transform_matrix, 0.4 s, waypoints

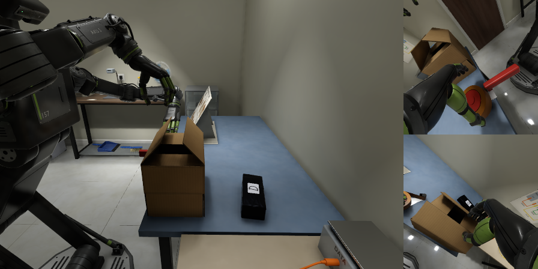R 466 -45 353, 0 0 -100, 99 12 0, 40, tips 15 19 124, 21 74 125, 4 75 125, -13 75 122, -28 77 109. L 439 263 113, -2 -10 -99, 4 99 -11, 96, tips 15 23 117, 21 -117 117, 4 -117 119, -12 -118 115, -28 -114 95. Base. Camera 615 -694 498, -2 93 -37, 100 2 0
right matrix: -0.116 0.993 -0.005 0.466 0.993 0.116 0.004 -0.045 0.005 -0.004 -1.000 0.353; gripper: 0.040; thumb: 0.015 0.019 0.124; index: 0.021 0.074 0.125; middle: 0.004 0.075 0.125; ring: -0.013 0.075 0.122; little: -0.028 0.077 0.109
left matrix: -0.999 0.042 -0.017 0.439 0.043 0.994 -0.104 0.263 0.013 -0.105 -0.994 0.113; gripper: 0.096; thumb: 0.015 0.023 0.117; index: 0.021 -0.117 0.117; middle: 0.004 -0.117 0.119; ring: -0.012 -0.118 0.115; little: -0.028 -0.114 0.095
base: 0.000 0.000 0.000

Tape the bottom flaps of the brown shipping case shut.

right matrix: -0.116 0.993 -0.003 0.466 0.993 0.116 0.003 -0.044 0.003 -0.003 -1.000 0.353; gripper: 0.041
left matrix: -0.990 0.116 -0.086 0.315 0.143 0.854 -0.500 0.262 0.015 -0.507 -0.862 0.086; thumb: 0.015 0.024 0.116; index: 0.021 -0.116 0.118
